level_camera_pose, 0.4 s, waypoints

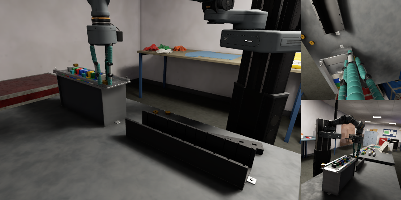R -168 199 719, 1 100 1, -15 1 -99, 30. Base. Camera 408, 1 36 93, 100 -2 0
R458550430501600501485501401030 B500500500

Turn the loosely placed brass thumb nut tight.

R458550430501600500483500401000
